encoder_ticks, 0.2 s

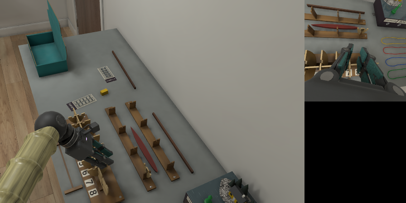R joints 141 81 32 133 52 73 85, 625 -464 140, 55 -27 -79, -44 -90 0, 22. Torso joints 584. Camera 374 -966 948, 47 55 -69, 80 -59 8
3647,2966,2412,3564,2636,2874,3011,22,584

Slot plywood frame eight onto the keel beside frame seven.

3617,2900,2422,3531,2652,2905,3135,22,584
